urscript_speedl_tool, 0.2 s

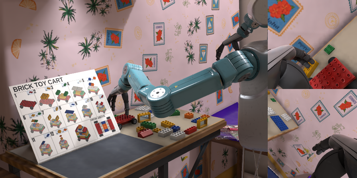R 478 324 1973, 0 100 0, -86 0 51, 96, tips 15 -12 123, 21 106 124, 4 106 125. L -79 507 1707, 0 100 0, 73 0 -68, 80, tips 15 1 125, 24 -94 126, 6 -95 125. Base. Camera 585, -1 23 97, 100 2 0

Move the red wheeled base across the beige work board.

speedl(in_tool([0.000, 0.000, 0.000, 0.00, 0.00, 0.00]), a=5) # right
rq_move(0) # right
set_thumb([0.000, 0.000, 0.000]) # right
set_index([0.000, 0.000, 0.000]) # right
set_middle([0.000, 0.000, 0.000]) # right
speedl(in_tool([-0.001, 0.009, 0.097, 0.04, 0.01, -0.05]), a=5) # left
rq_move(42) # left
set_thumb([0.000, 0.000, 0.000]) # left
set_index([0.000, 0.000, 0.000]) # left
set_middle([0.000, 0.000, 0.000]) # left
set_base([0.000, 0.000, 0.00])
